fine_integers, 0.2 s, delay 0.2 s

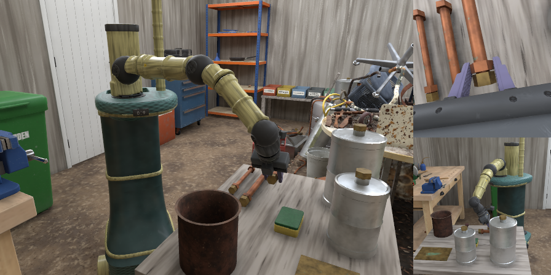R 537 440 74, -36 40 -84, 70 71 3, 36. Camera 1297 -23 500, -91 27 -31, 29 96 0
53652,43965,7397,-9761,-24212,-3269,3638

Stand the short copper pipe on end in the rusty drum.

56683,40030,14711,-9901,-26897,-2402,49
